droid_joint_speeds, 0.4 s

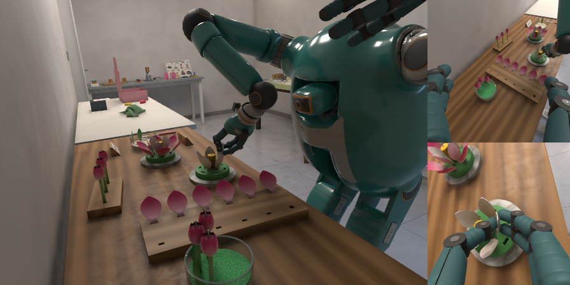R joints 127 31 -112 124 -88 93 122, 357 -154 870, 21 -63 -74, -96 3 -29, 0, tips 0 -7 145, 12 6 147, -12 7 147. L joints 34 69 47 119 -66 93 -106, 392 315 1175, 51 -70 -50, -84 -52 -13, 126, tips 0 75 145, 12 -74 147, -12 -74 147. Torso joints 428. Base. Camera 716 597 1159, -38 -87 -31, -91 42 -6

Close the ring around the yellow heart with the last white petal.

[-0.04, -0.03, -0.03, -0.02, -0.04, -0.02, 0.02, 1.00, 0.000, 0.000, 0.000, 0.000, 0.000, 0.000, 0.000, 0.000, 0.000, 0.00, 0.00, 0.00, 0.00, 0.00, 0.00, 0.00, 0.00, 0.000, 0.000, 0.000, 0.000, 0.000, 0.000, 0.000, 0.000, 0.000, 0.000, 0.000, 0.000, 0.000]
